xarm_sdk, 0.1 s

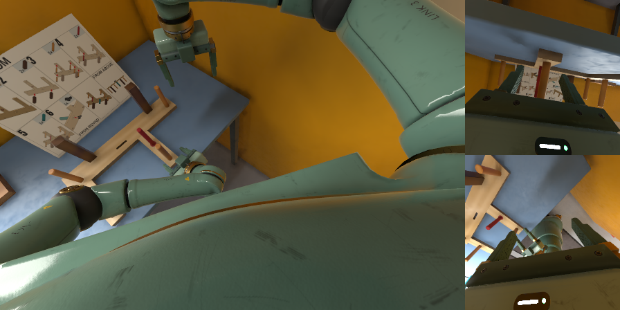R 513 -45 267, -1 -1 -100, 1 -100 1, 110. L 388 95 53, 71 50 -50, -57 82 1, 72. Base. Camera 111 -37 630, 37 -10 -93, -30 -95 -1
right.set_servo_cartesian([512.5, -44.5, 267.3, 179.7, 0.6, 0.5])
right.set_gripper_position(850)
left.set_servo_cartesian([388.2, 94.8, 52.8, 178.7, 60.0, -146.3])
left.set_gripper_position(554)
base.move(0.0, 0.0, 0.0)

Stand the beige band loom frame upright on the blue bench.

right.set_servo_cartesian([512.6, -44.5, 267.5, 179.7, 0.6, 0.5])
left.set_servo_cartesian([391.8, 97.0, 46.2, 179.2, 59.5, -145.9])
base.move(-0.1, -0.1, 0.0)
